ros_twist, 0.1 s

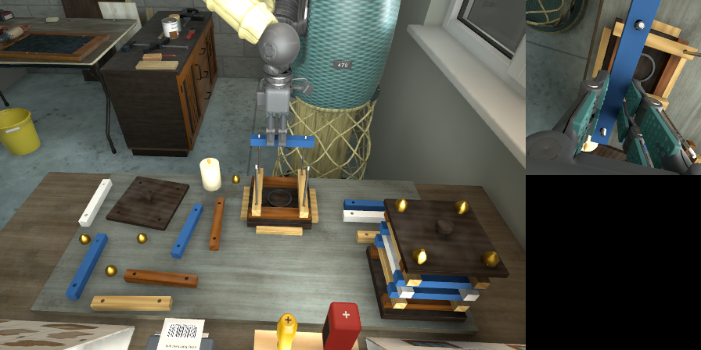R 573 -190 1034, 0 1 -100, 100 6 0, 21. Base. Camera 1260 -151 1514, -74 -8 -67, -11 99 0

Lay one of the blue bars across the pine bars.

twist: {linear: {x: 0.000, y: 0.000, z: -0.203}, angular: {x: 0.00, y: 0.00, z: 0.00}}
gripper: {position: 0.000}
cmd_vel: {linear: {x: 0.000, y: 0.000}, angular: {z: 0.00}}
